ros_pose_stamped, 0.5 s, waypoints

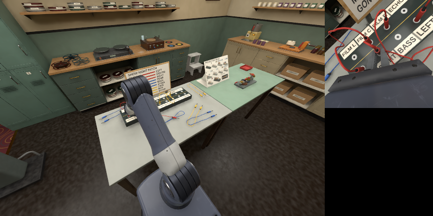R 669 -33 80, 56 -30 -77, -47 -88 0, 12. Base. Head -31 45. Camera 10 111 762, 60 -37 -71, -52 -85 0
pose: {position: {x: 0.6690, y: -0.0328, z: 0.0799}, orientation: {x: 0.913, y: -0.231, z: 0.327, w: 0.081}}
gripper: {position: 0.0125}
base: {forward: 0.0000, left: 0.0000, turn_left: 0.000}
head: {pan: -0.549, tilt: 0.787}

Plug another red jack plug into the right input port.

pose: {position: {x: 0.6689, y: -0.0331, z: 0.0638}, orientation: {x: 0.913, y: -0.231, z: 0.325, w: 0.081}}
gripper: {position: 0.0000}
base: {forward: 0.0002, left: 0.0000, turn_left: 0.000}
